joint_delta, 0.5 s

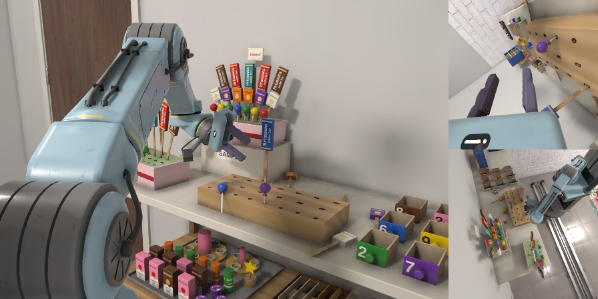R joints -34 60 1 64 -95 126 15, 608 195 158, 1 -91 -42, 24 41 -88, 41. Torso joints 506. Base. Camera -94 -319 391, 76 61 -25, 63 -78 1

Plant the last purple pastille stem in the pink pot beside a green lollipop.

R686469622490658415815500 T498 B500500500
